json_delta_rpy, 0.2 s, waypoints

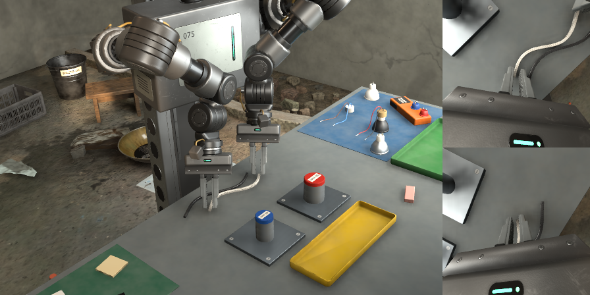R 449 -214 763, 32 -24 -91, -60 -80 0, 13. L 398 -33 764, 31 -27 -91, -66 -75 0, 13. Base. Camera 1400 -727 1524, -75 44 -49, 53 84 -6

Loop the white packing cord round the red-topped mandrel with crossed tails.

{"right": {"position": {"x": -0.8, "y": 0.2, "z": -6.2}}, "left": {"position": {"x": 0.1, "y": -0.1, "z": -5.1}}}
